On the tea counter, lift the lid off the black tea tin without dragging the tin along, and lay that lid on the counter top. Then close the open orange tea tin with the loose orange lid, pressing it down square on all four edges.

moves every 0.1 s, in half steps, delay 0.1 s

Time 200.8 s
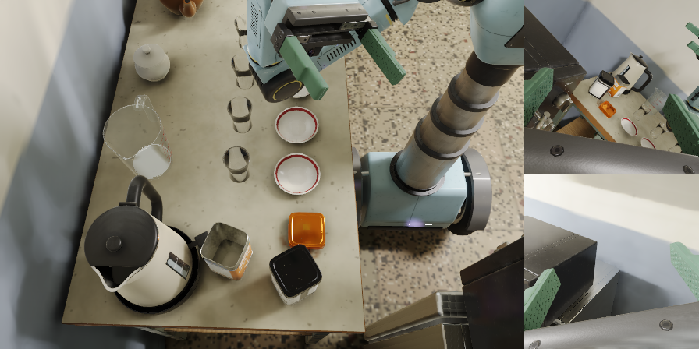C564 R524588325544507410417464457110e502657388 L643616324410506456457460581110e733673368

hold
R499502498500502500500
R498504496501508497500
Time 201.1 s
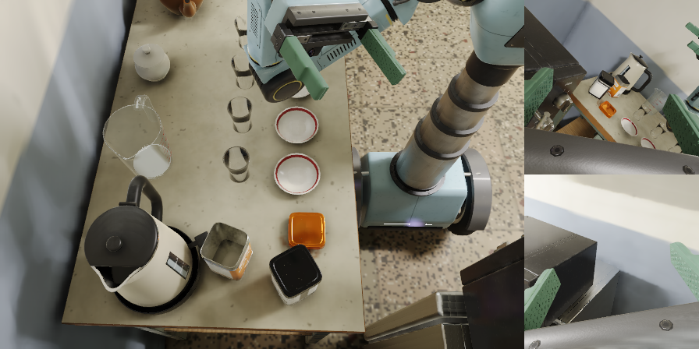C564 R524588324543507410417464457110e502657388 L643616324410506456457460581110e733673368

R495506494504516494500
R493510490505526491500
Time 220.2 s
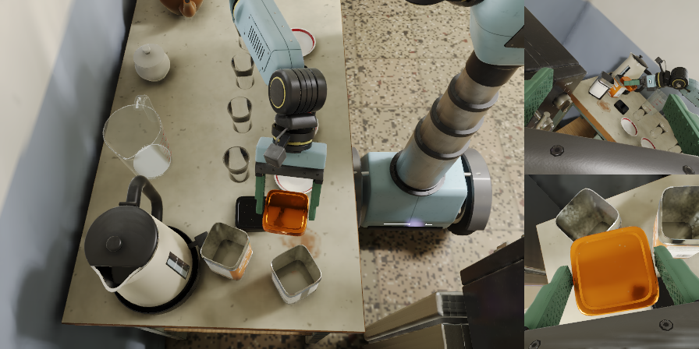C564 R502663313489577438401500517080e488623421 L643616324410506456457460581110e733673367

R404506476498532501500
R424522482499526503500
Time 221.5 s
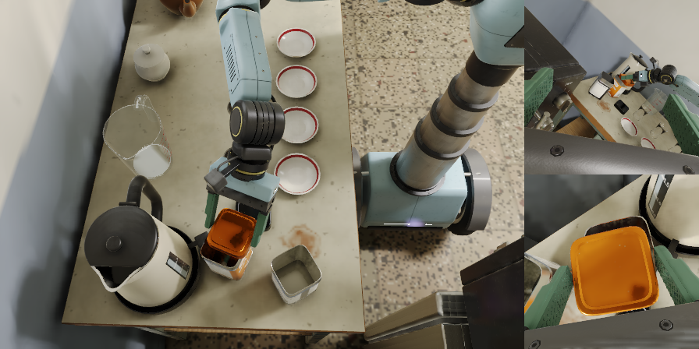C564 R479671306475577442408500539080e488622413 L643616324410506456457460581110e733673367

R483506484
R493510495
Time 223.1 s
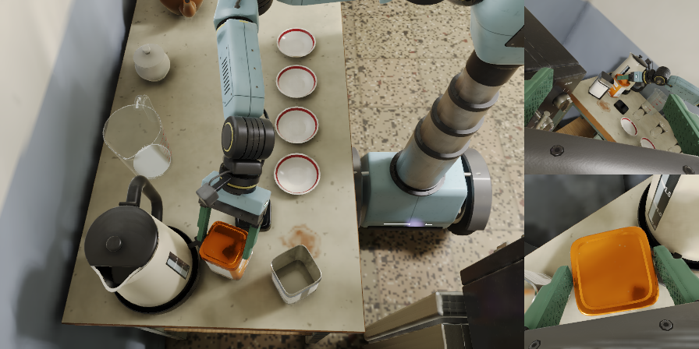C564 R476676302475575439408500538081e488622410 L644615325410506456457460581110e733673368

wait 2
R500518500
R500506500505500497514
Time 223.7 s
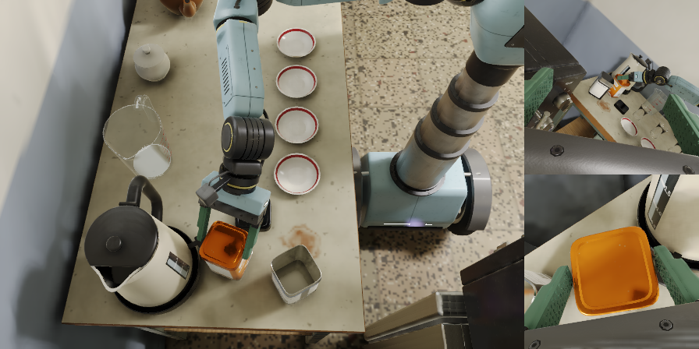C564 R476677303476576440408500538087e488622410 L643616324410506456457460581110e733673367

hold
R500496500500500500515
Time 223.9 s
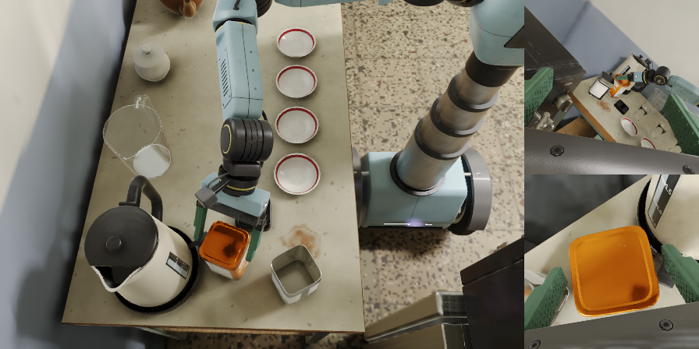C564 R476677303476577441408500538094e488622410 L643616324410506456457460581110e733673367

R500492500
R503482505
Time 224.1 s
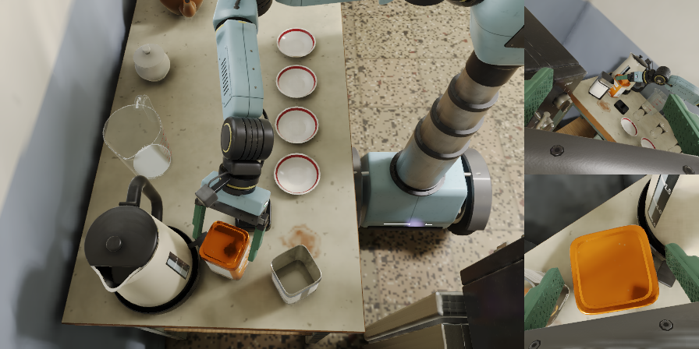C564 R476676303476577441408500538101e488622410 L643616324410506456457460581110e733673367

R504464513
R507448519
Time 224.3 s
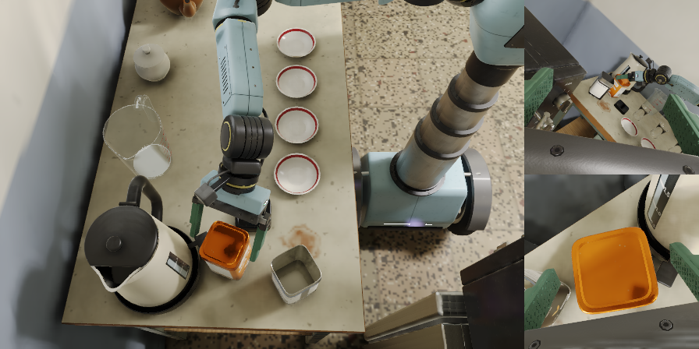C564 R476674303476577441408500538109e488621410 L643616324410506456457460581110e733673367

R512436530
R518430538e501510538 Le501500502
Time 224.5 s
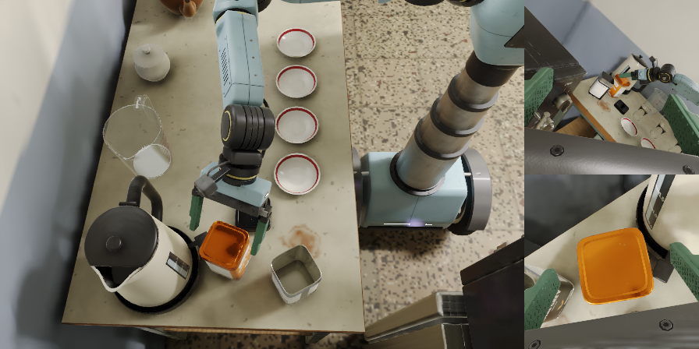C564 R477669305476577441408500538109e488621413 L643616324410506456457460581110e733673367

R518436540
R515448535
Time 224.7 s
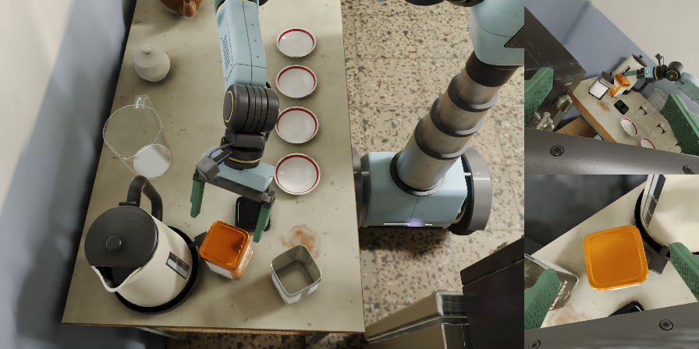C564 R479661309476577441408500538109e488622417 L643616324410506456457460581110e733673368

R510468524
R506480513
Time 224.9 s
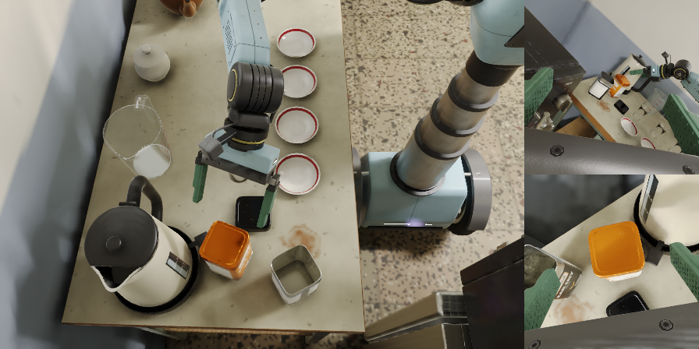C564 R480655314476577441408500538109e488623421 L643616324410506456457460581110e733673368

R503490505
hold
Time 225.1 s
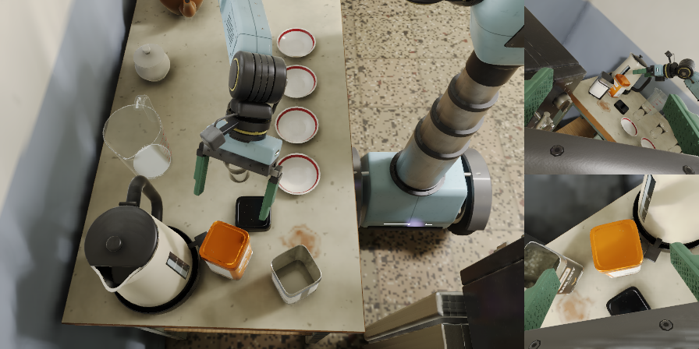C564 R481653315476577441408500538109e489623422 L643616324410506456457460581110e733673368

R500500500
hold
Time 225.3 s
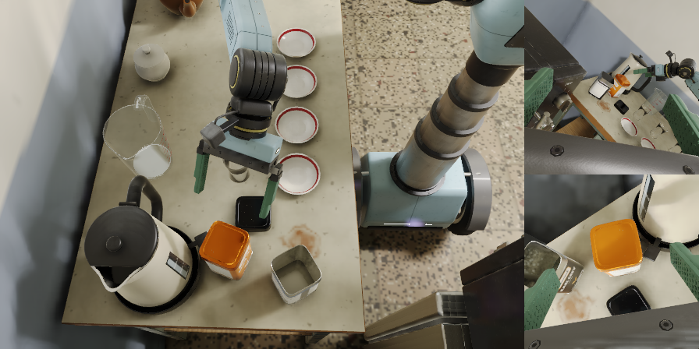C564 R481652315476577441408500538109e489623422 L643616324410506456457460581110e733673368

hold
hold
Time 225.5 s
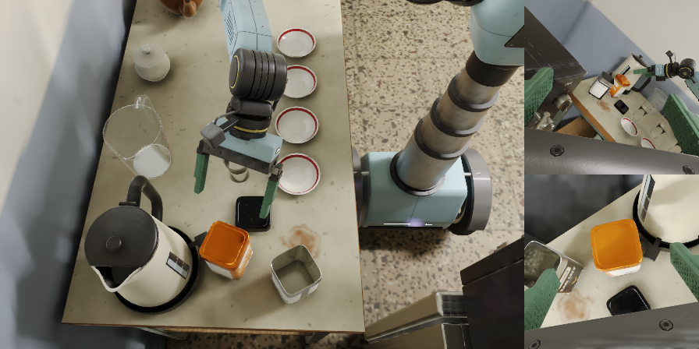C564 R481652315476577441408500538109e489623422 L643616324410506456457460581110e733673368

hold
hold
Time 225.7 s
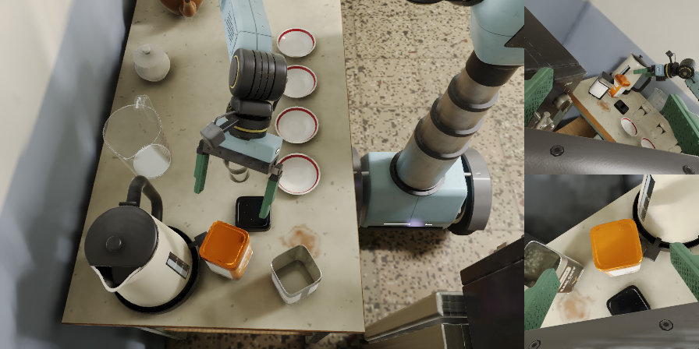C564 R481652315476577441408500538109e489623422 L643616324410506456457460581110e733672368

hold
hold
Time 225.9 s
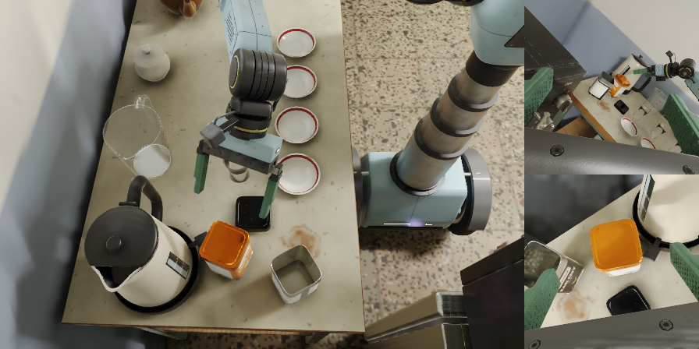C564 R481652315476577441408500538109e489623422 L643616324410506456457460581110e733672368

done
